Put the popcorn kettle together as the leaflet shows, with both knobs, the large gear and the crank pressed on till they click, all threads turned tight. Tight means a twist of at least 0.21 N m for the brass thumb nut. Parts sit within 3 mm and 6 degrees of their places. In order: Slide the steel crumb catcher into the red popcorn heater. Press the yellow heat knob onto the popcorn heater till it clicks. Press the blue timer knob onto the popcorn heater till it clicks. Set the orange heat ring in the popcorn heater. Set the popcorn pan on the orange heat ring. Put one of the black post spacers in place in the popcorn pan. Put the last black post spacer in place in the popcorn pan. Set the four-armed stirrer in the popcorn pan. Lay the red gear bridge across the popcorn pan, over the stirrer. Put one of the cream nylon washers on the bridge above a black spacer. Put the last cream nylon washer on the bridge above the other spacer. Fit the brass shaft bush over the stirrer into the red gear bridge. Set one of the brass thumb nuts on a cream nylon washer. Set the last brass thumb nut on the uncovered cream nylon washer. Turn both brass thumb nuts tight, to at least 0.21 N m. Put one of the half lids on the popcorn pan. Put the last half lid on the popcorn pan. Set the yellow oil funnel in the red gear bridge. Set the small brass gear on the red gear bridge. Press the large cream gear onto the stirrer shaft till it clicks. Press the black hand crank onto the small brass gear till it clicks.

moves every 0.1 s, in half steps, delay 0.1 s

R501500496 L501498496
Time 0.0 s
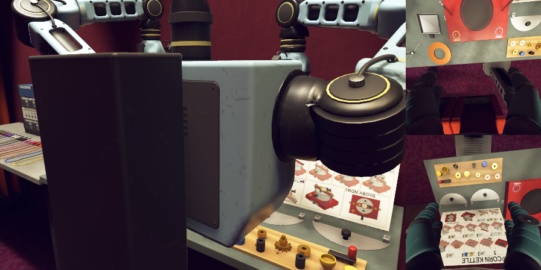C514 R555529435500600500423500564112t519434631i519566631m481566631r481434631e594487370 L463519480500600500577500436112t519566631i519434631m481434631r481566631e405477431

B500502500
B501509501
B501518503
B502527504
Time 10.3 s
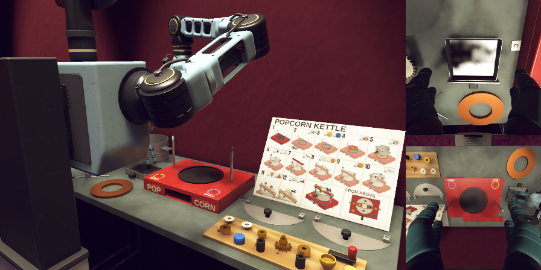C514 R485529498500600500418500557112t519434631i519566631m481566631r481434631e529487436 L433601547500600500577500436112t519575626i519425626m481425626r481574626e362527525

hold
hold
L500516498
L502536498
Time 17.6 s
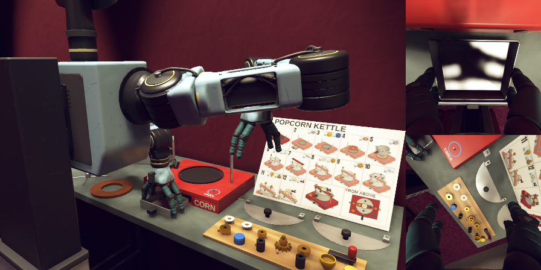C514 R538561451500600500591500542112t519434631i519566631m481566631r481434631e549508375 L466614471500600499582499443112t519568630i519433630m481433630r481567630e409544521

L508498515t500471506i500545505m500543505r500457505
L510498516t500478506i500535506m500533506r500467506
L510498516502498498500t500484505i500527506m500525506r500476506
L508498513t500488504i500521505m500519505r500482505
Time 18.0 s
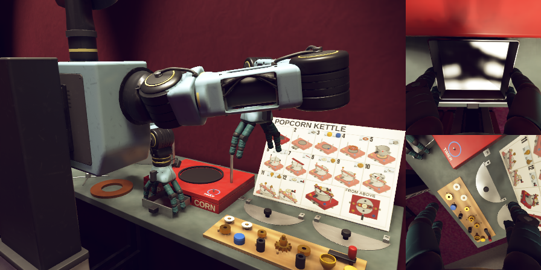C514 R538561451500600500591500542112t519434631i519566631m481566631r481434631e549508375 L468614473500600499582499443112t519566630i519434630m481433630r481566630e409544521

Lt500490503i500517504m500515504r500485504
L501498504500500500500t500491503i500516504m500514504r500486504
Li500515504m500513504r500487504
Lt500492503i500514505m500512504r500488504
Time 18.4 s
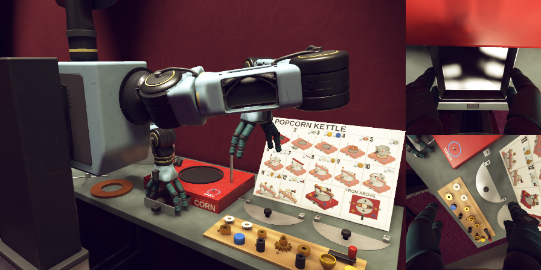C514 R538561451500600500591500542112t519434631i519566631m481566631r481434631e549508375 L469614475501600500582499443112t519567630i519433630m481433630r481567630e409544521

Lm500511504r500489504
Lt500493502i500513504r500490503
L499500504t500490504i500518505m500516505r500484505
L504500511t500479505i500534506m500532506r500468506
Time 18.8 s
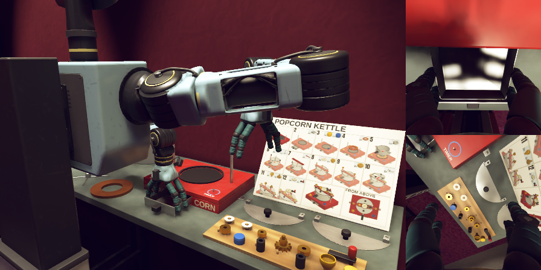C514 R538561451500600500591500542112t519434631i519566631m481566631r481434631e549508375 L469614475501600500582499443112t519568630i519433630m481433630r481567630e409543521

L509498518t500473506i500543505m500541505r500458505
L514498523t500471505i500547504m500544504r500455504
L514498523t500477505i500538505m500535505r500465505
L513498520t500482504i500530505m500528505r500473505
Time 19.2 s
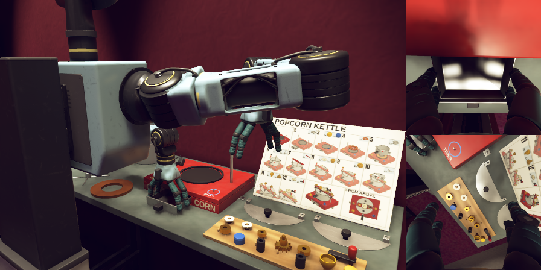C514 R538561451500600500591500542112t519434631i519566631m481566631r481434631e549508375 L471614478500600500582500443112t519566630i519434630m481433630r481566630e410543522

L510500516t500487504i500524505m500522505r500479505
L506500511t500489504i500519505m500517505r500483505
L503502507t500492503i500516505m500513504r500487504
Lt500493503i500513504m500511504r500489504
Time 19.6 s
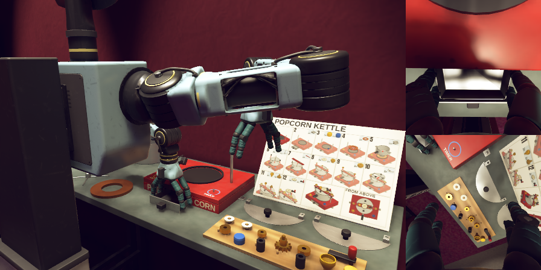C514 R538561451500600500591500542112t519434631i519566631m481566631r481434631e549508375 L473614480501600500582499443112t519567630i519433630m481433630r481567630e410543522

Lr500489504
Li500514504r500488504
Lt500484505i500527506m500524506r500475506
Lt500472506i500544505m500542505r500458505
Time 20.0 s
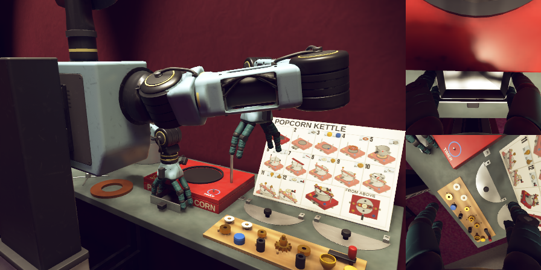C514 R538561451500600500591500542112t519434631i519566631m481566631r481434631e549508375 L473614480501600500582499443112t519567630i519434630m481433630r481567630e410543522

Lt500467505i500551503m500549503r500451503
Lt500484504i500525505m500524505r500476505
Lt500501500i500499500m500499500r500501500
Lt500504498i500497499m500497499r500504499
L498500500t500505497i500496498m500496498r500505498
Lt500508495i500491495m500491495r500509495
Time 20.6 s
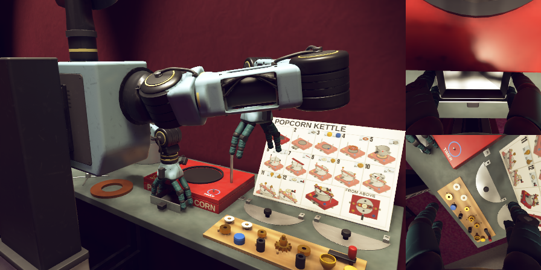C514 R538561451500600500591500542112t519434631i519566631m481566631r481434631e549508375 L473614480501600500582499443112t519569629i519431629m481431629r481569629e410543522

Lt500507496m500493496r500507496
Lt500503498i500495497m500495497r500504497
Lt500500501i500499499m500499499
Lt500499501r500499500
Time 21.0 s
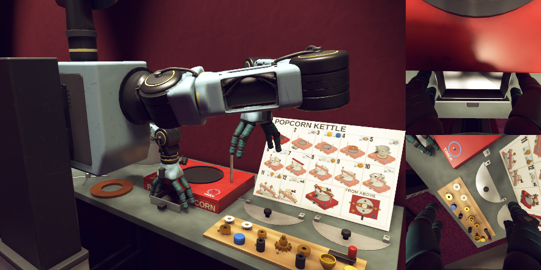C514 R538561451500600500591500542112t519434631i519566631m481566631r481434631e549508375 L473614480501600500582499443112t519575625i519424625m481424625r481575626e410543522

L496490499t500490506i500512506m500512506r500488506
L496472499t500487506
L491456492t500487504i500511505
L481448479502500498500t500493501i500509502m500509502r500491502
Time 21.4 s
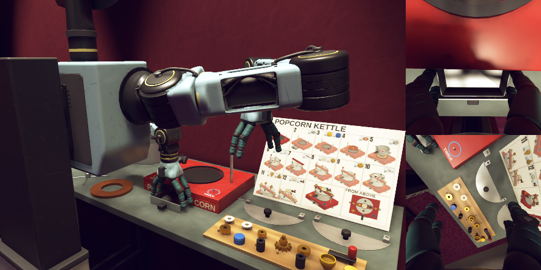C514 R538561451500600500591500542112t519434631i519566631m481566631r481434631e549508375 L472610480501600500582499443112t519563631i519434630m481435631r481565631e410542522

L466456458505500497500t500504499i500503501m500502501r500487501
L450474435509502495500r500488500e508494499
L443496426509502495500t500499500i500502500m500501500r500498500e513504494
L447518430509502497500t500479504i500525504m500525504r500483503
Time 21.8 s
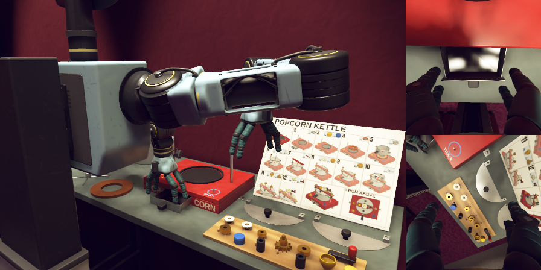C514 R538561451500600500591500542112t519434631i519566631m481566631r481434631e549508375 L467606472503600504582499443112t519567630i519437631m481436631r481554632e410540522

L463532453t500497501i500505500m500504500r500497500
L485542483502500498500t500491500i500508499m500508499r500499499
L506538511t500501498i500496497m500496497r500503497
L522526536t500493499i500500499m500500499r500502499
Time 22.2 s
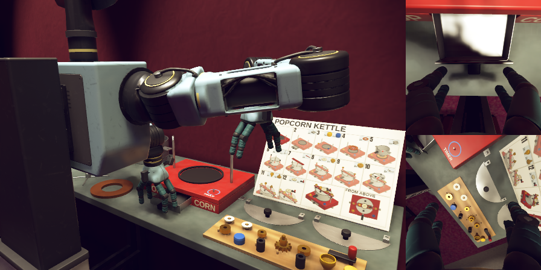C514 R538561451500600500591500542112t519434631i519566631m481566631r481434631e549508376 L463612468504600506582500443090t519555632i519448632m481447632r481550632e411543521

L531514548500500500500t500497499i500501499m500502499
L534504552t500498500i500504500m500504500r500495500
L533500548t500484501i500527500m500527500r500473499
L529498543t500471498i500544493m500544494r500457493
